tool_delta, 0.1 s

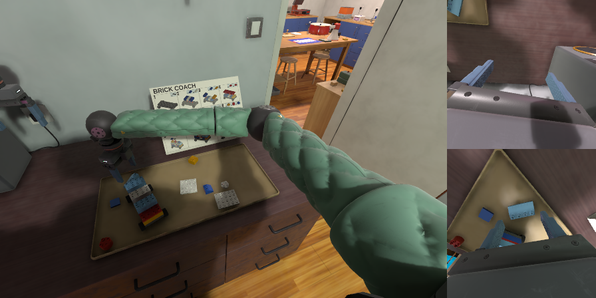R -364 535 474, 0 100 0, 19 0 98, 75. L -649 346 505, 0 100 0, -98 0 -21, 110. Camera 607, 0 66 75, 100 -1 0

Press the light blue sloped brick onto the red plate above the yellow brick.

R501500520500501500500 L500500500500500500500
